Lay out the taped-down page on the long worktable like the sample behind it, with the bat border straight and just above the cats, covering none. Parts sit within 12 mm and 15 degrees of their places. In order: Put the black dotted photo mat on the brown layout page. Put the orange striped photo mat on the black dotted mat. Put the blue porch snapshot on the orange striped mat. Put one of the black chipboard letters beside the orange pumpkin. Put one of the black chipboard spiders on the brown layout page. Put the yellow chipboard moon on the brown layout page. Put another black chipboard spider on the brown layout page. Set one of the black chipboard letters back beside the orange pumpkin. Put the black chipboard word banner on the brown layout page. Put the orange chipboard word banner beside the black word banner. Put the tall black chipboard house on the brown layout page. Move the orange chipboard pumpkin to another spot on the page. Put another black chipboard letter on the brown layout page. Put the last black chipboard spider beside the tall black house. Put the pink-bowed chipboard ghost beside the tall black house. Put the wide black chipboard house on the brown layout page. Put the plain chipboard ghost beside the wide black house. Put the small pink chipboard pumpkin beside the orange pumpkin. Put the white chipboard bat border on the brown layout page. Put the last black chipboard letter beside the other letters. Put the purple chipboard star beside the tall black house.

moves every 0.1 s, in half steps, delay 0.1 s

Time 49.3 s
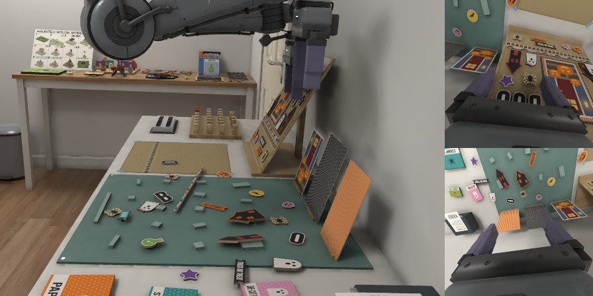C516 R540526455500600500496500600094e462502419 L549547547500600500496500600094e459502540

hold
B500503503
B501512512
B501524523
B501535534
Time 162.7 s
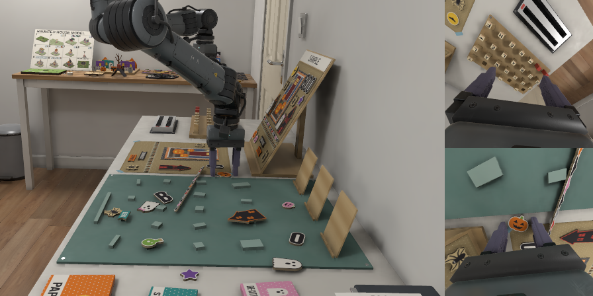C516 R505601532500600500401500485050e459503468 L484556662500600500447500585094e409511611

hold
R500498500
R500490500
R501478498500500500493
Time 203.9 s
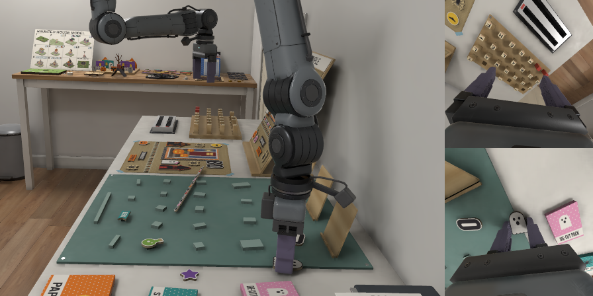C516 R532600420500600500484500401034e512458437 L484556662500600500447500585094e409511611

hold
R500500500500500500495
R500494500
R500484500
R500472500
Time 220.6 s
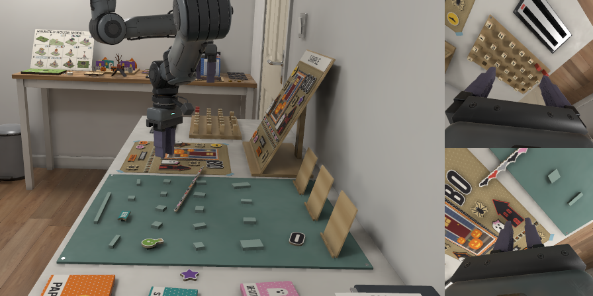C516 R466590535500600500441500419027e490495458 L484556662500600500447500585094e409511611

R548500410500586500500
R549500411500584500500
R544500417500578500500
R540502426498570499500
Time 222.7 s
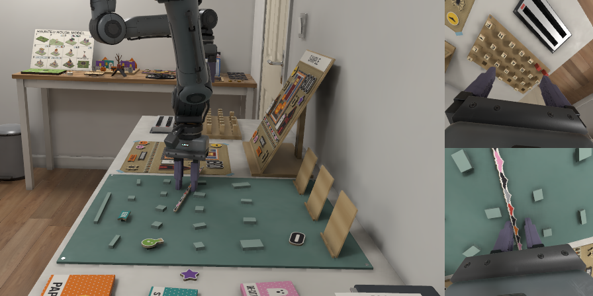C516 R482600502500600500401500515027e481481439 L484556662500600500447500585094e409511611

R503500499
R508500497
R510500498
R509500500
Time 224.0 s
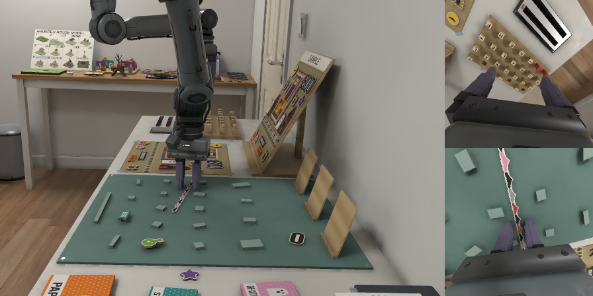C516 R483600501500600500401500515025e482480439 L484556662500600500447500585094e409511611

hold
hold
R500498500
R500490500
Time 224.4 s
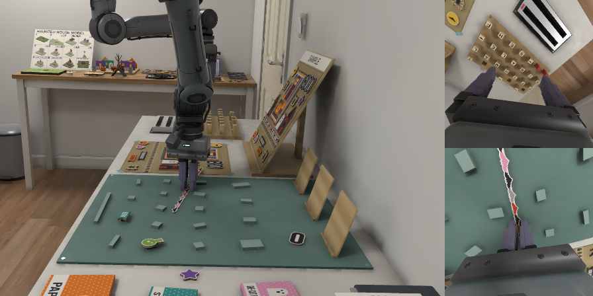C516 R483600501500600500401500515011e482480439 L484556662500600500447500585094e409511611

R500478500
R500468500
R500464500
R500476500
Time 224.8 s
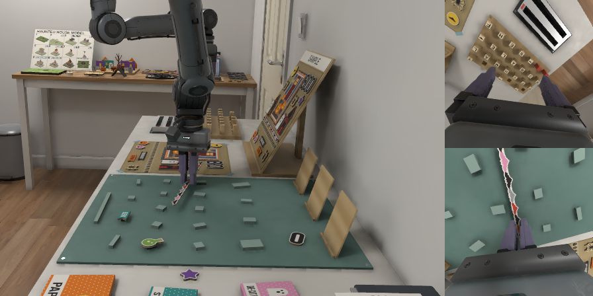C516 R483594501500600500401500515011e483478437 L484556662500600500447500585094e409511611

hold
hold
hold
R495496513
R486490531500498500500
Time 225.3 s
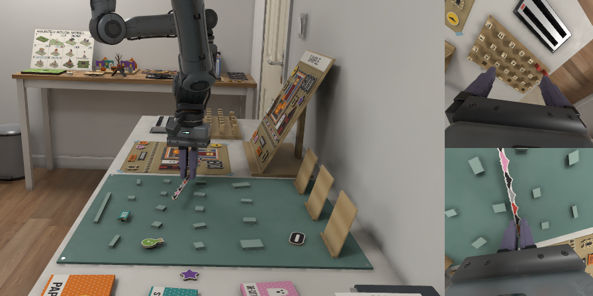C516 R483592501500600500401500515011e483476436 L484556662500600500447500585094e409511611

R475492559499494502500
R464494585500492500500
R458496602500492500500
R452498608500492500500
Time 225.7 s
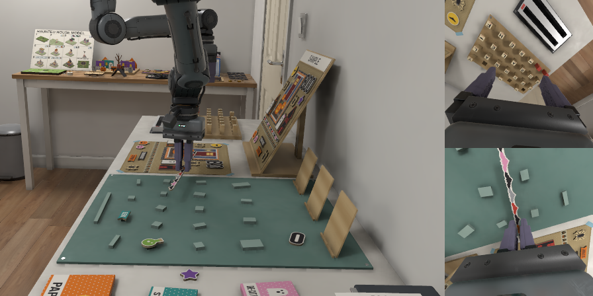C516 R478591514500600500401500511011e480483441 L484556662500600500447500585094e409511611

R453500611500490500500
R453500611500490500500
R452500613500490500500
R453500611500492500500
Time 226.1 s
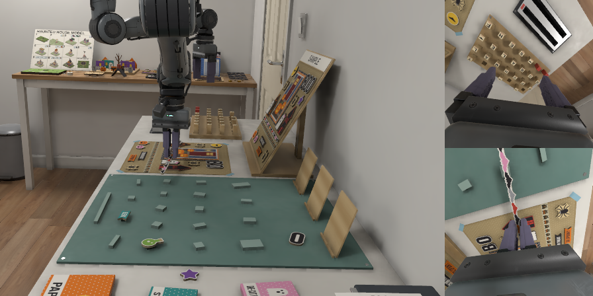C516 R468591538500600500400500504011e476497457 L484556662500600500447500585094e409511611

R457504604500492500500
R461508590500492500500
R472516564502494501500
R483522538502496501500
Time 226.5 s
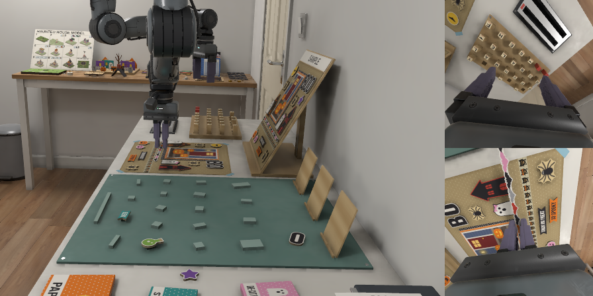C516 R458592561500600499400500498011e475507478 L484556662500600500447500585094e409511611

R492524516
R497524505
R501522498
R501518498
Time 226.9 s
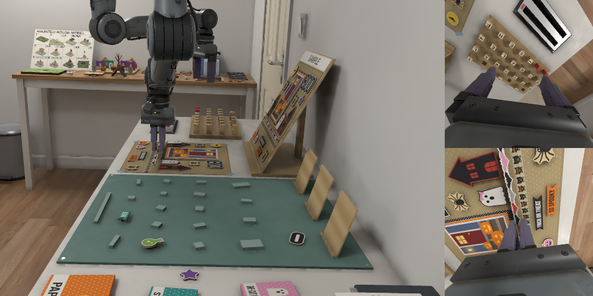C516 R456597567500600500400500496011e474509484 L484556662500600500447500585094e409511611

R500512500
R500506500500500500510
R500502500500500500506
hold
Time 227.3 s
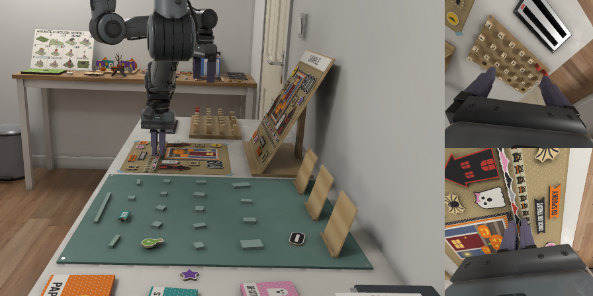C516 R456600567500600500400500496011e474509485 L484556662500600500447500585094e409511611

hold
hold
hold
hold
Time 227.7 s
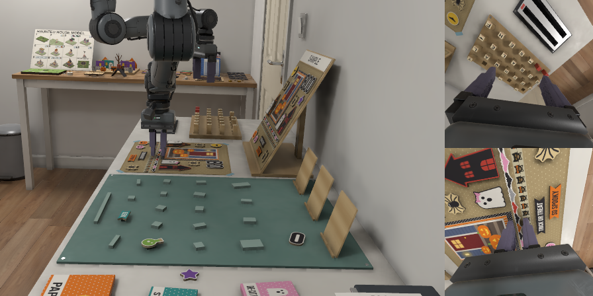C516 R456600567500600500400500496017e474509485 L484556662500600500447500585094e409511611

hold
R500492500
R501482498500500500540
R508474488500496500540
R518470473500490500540
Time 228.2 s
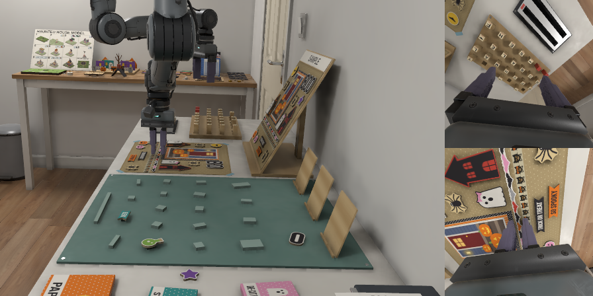C516 R456598566500600500400500496017e474509484 L484556662500600500447500585094e409511611

R535470448500482500540
R551474425500476500536
R561486410498470499500
R566494405500466500500e525458423
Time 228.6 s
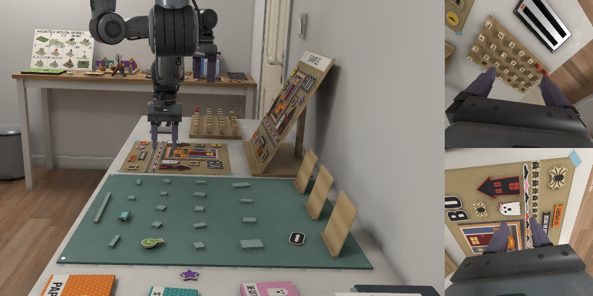C516 R463591556500600500401500483053e477505472 L484556662500600500447500585094e409511611

R569498403500466500500e531454426
R568500400500466500500e537450431
R567502402500466500500e547444438
R567502402500466500500
